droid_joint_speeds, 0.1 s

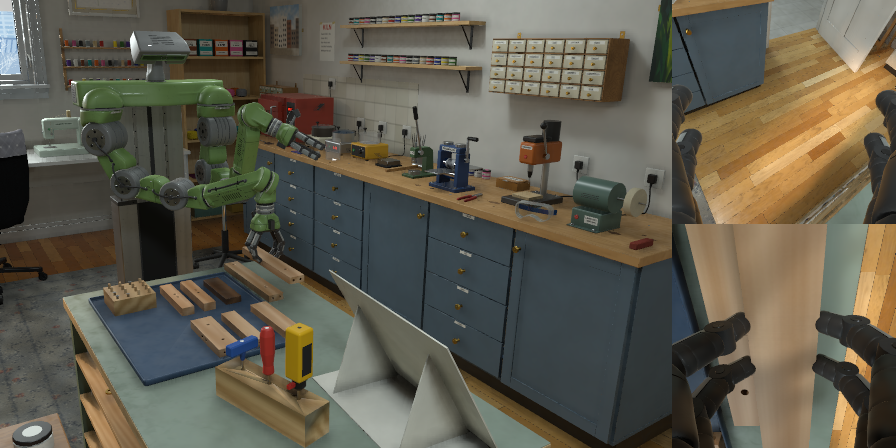R joints -44 29 39 40 126 139 81, 477 188 83, 0 -1 -100, 0 100 -1, 42, tips 19 -30 145, 18 29 146, -18 28 146, -18 -30 145. L joints 5 -17 81 98 92 130 -117, 469 396 414, 56 69 -45, 81 -58 12, 126, tips 18 74 147, 18 -74 147, -18 -74 147, -18 74 147. Torso joints 681. Base. Camera 2185 -688 747, -80 54 -28, 56 83 2

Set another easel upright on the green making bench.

[-0.22, -0.03, -0.23, 0.14, 0.15, -0.21, 0.37, 0.78, 0.000, 0.000, 0.000, 0.000, 0.000, 0.000, 0.000, 0.000, 0.000, 0.000, 0.000, 0.000, -0.01, 0.00, 0.00, 0.00, 0.00, 0.00, 0.00, 0.00, 0.000, 0.000, 0.000, 0.000, 0.000, 0.000, 0.000, 0.000, 0.000, 0.000, 0.000, 0.000, 0.000, 0.000, 0.000, 0.00]
